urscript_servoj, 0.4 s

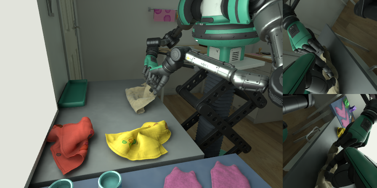R joints 8 55 -34 137 50 -55 -45, 333 -88 798, 37 -1 -93, -1 100 -1, 0, tips 16 40 123, 17 54 124, 6 45 63, -10 43 56, -22 42 51. L joints 19 47 -49 135 39 -58 -33, 331 32 797, 37 0 -93, -1 100 0, 0, tips 16 -38 123, 17 -53 124, 7 -45 63, -11 -43 56, -22 -42 51. Torso joints 238. Base. Camera 562 718 1089, -22 -89 -39, -97 23 2
servoj([0.1309, 0.9523, -0.6000, 2.3849, 0.8682, -0.9609, -0.7842]) # right
rq_move(255) # right
set_thumb([0.016, 0.040, 0.123]) # right
set_index([0.017, 0.054, 0.124]) # right
set_middle([0.006, 0.045, 0.063]) # right
set_ring([-0.010, 0.043, 0.056]) # right
set_little([-0.022, 0.042, 0.051]) # right
servoj([0.3316, 0.8235, -0.8554, 2.3492, 0.6870, -1.0100, -0.5813]) # left
rq_move(255) # left
set_thumb([0.016, -0.038, 0.123]) # left
set_index([0.017, -0.053, 0.124]) # left
set_middle([0.007, -0.045, 0.063]) # left
set_ring([-0.011, -0.043, 0.056]) # left
set_little([-0.022, -0.042, 0.051]) # left
set_torso([0.238])
set_base([0.000, 0.000, 0.0000])

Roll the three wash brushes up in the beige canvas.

servoj([0.0475, 0.9633, -0.6267, 2.3683, 0.7769, -0.8618, -0.8019]) # right
set_thumb([0.016, 0.050, 0.119]) # right
set_index([0.018, 0.044, 0.120]) # right
set_middle([0.006, 0.044, 0.063]) # right
set_ring([-0.010, 0.043, 0.057]) # right
set_little([-0.021, 0.042, 0.052]) # right
servoj([0.2591, 0.8356, -0.8900, 2.3347, 0.5803, -0.9295, -0.5845]) # left
set_thumb([0.017, -0.049, 0.119]) # left
set_index([0.019, -0.044, 0.120]) # left
set_little([-0.021, -0.042, 0.052]) # left
set_base([0.000, 0.000, 0.0001])
